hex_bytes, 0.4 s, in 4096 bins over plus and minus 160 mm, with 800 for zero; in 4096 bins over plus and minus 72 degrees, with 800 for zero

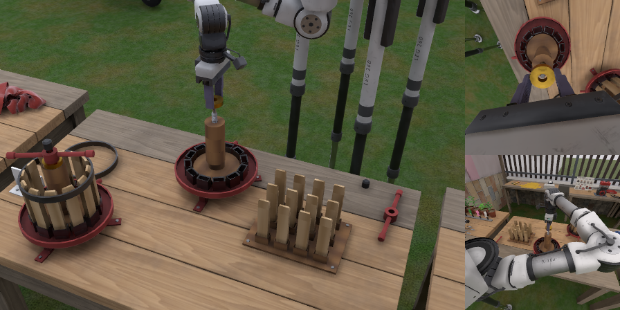R -52 722 1154, 0 100 0, -40 0 -92, 45. Base. Camera 1016, 0 62 78, 100 1 0

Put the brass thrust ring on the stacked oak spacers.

7F97FD99E800800800ADB800800800
